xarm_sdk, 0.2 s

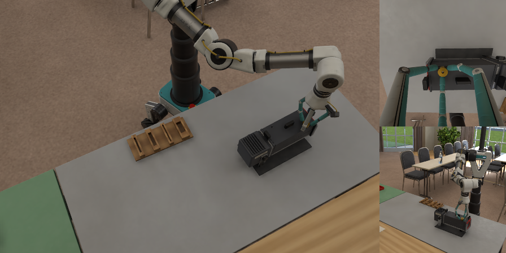R 730 -101 141, 0 0 -100, -77 -64 0, 30, tips 0 -22 199, 17 11 199, -19 10 200. Base. Camera 893 -907 1291, -36 38 -85, 75 66 -3
arm.set_servo_cartesian([729.9, -101.4, 140.9, 179.8, 0.2, -50.2])
arm.set_gripper_position(143)
arm.move_thumb(0.0, -22.0, 198.9)
arm.move_index(16.7, 10.8, 199.2)
arm.move_middle(-19.1, 10.2, 199.7)
base.move(0.0, 0.0, 0.0)

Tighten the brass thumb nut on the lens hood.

arm.set_servo_cartesian([729.4, -101.3, 141.5, 179.8, 0.2, -39.0])
arm.set_gripper_position(156)
arm.move_thumb(0.0, -22.4, 199.4)
arm.move_index(19.1, 11.7, 199.2)
arm.move_middle(-20.2, 10.6, 199.7)
base.move(0.0, -0.1, 0.0)
